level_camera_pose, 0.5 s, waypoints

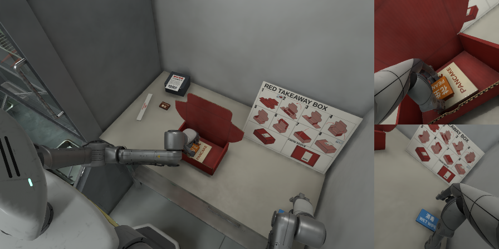R 387 955 237, 0 100 0, 49 0 87, 104, tips 8 -15 130, 25 110 136, 6 118 132, -11 117 129. L 3 994 564, -1 100 0, -53 0 -85, 51, tips 13 -15 134, 25 -82 135, 6 -83 135, -12 -83 132. Base. Camera 1827, -2 82 58, 100 2 0
R597739309500600500549500587104t500500500i500500500m500500500r500500500 L501748391499600500447500415051t500500500i500500500m500500500r500500500 B500500500

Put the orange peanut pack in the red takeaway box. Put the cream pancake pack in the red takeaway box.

R597745309500600500549500587081t502515503i500487500m500479503r500480502 L501740391499600500447500415058t499504500i500495500m500496500r500496500
